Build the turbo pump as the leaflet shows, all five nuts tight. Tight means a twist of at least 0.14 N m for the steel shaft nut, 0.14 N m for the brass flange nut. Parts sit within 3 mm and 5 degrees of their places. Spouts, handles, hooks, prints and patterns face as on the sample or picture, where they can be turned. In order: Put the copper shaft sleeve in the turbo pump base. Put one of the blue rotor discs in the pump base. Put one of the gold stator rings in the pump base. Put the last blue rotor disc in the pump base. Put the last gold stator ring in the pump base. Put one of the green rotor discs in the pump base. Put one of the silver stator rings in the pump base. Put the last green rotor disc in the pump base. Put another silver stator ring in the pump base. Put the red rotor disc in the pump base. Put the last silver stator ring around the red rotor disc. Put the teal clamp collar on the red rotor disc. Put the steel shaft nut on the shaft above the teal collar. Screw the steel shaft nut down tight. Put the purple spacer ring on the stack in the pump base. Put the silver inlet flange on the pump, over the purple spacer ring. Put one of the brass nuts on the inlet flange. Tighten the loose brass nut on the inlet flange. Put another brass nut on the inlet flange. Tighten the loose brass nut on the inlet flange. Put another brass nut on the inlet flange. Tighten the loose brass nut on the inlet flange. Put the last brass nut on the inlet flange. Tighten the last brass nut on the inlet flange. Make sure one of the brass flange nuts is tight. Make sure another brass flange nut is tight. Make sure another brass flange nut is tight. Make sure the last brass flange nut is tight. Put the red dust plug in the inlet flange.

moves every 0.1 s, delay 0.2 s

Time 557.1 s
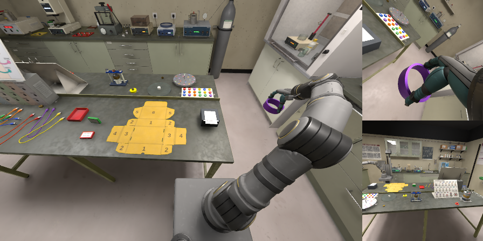C550 R622604370499600503500497600081t512489603i517582605m503583606e571556286 E500550

B499481523
B499476531
B500470538
B500464544
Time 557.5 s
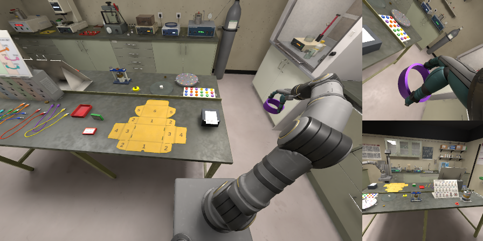C550 R622604370500600503500497600081t512489603i517582605m503583606e571555286 E500550

B500459551
B500455557
B500450563
B500445568
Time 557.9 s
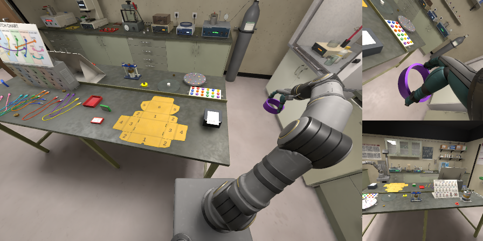C550 R622604370500600503500497600081t512489603i517582605m503583606e570555286 E500550

B500441573
B501438577
B502436581
B502433585
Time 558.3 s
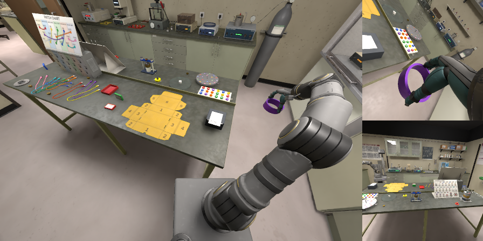C550 R622604370500600503500497600081t512489603i517582605m503583606e569555286 E500550

B502431588
B502429589
B502428590
B502427591
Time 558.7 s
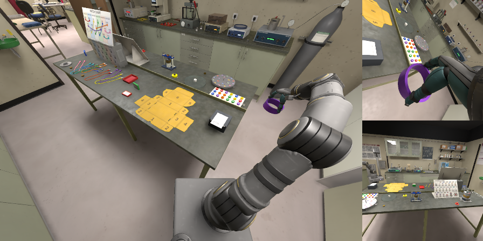C550 R622604370500600503500497600081t512489603i517582605m503583606e569555286 E500550

B502427592
B502427591
B502428590
B502429589
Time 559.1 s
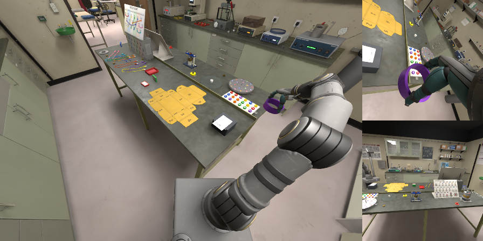C550 R622604370499600503500497600081t512489603i517582605m503583606e569556286 E500550

B502431586
B502434583
B501437580
B501440576
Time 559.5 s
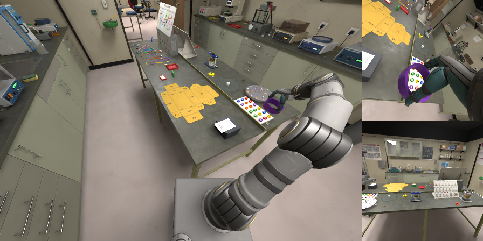C550 R622604370499600503500497600081t512489603i517582605m503583606e569556286 E500550

B500443571
B500447566
B500451561
B500456555
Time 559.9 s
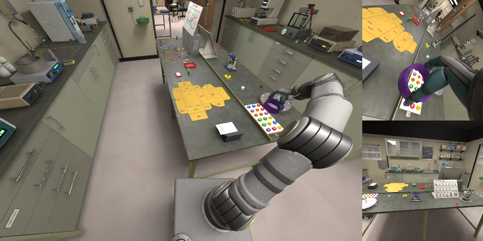C550 R622604370499600503500497600081t512489603i517582605m503583606e569556286 E500550

B500461548
B500467542
B500473535
B499478528
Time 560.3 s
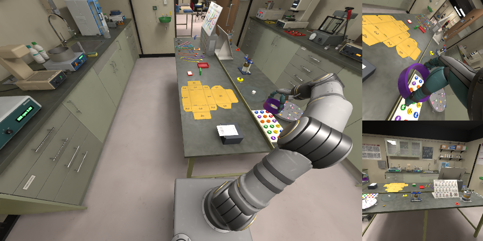C550 R622604370499600503500497600081t512489603i517582605m503583606e570556286 E500550

B499484520
B499490513
B500495506
B500495501
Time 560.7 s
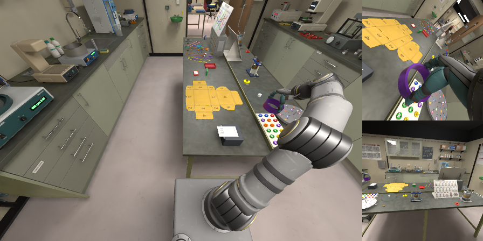C550 R622604370499600503500497600081t512489603i517582605m503583606e570556286 E500550

B500491499
B500484500
B500477500
B500470500
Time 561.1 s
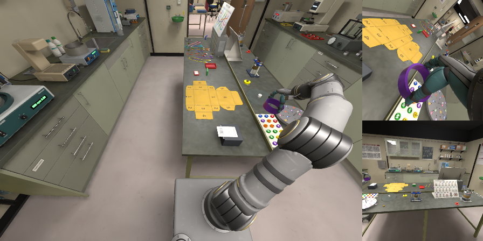C550 R622604370500600503500497600081t512489603i517582605m503583606e571555286 E500550

B500464500
B500457501
B500451501
B500446501
